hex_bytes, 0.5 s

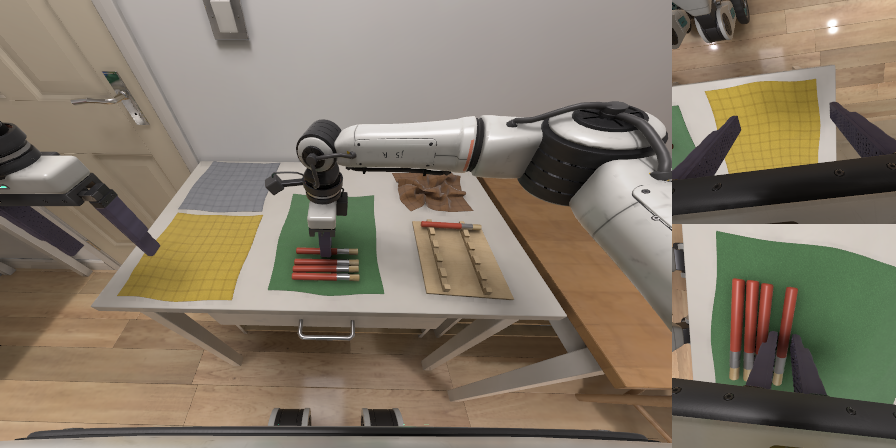R -24 433 315, 0 100 0, 2 0 100, 20. L -393 318 232, 0 100 0, -100 0 0, 128. Base. Head 0 48. Camera 1260, 0 74 67, 100 0 0

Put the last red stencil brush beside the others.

80180D7197FE7F17E5D82800800800800800800000800800800800800
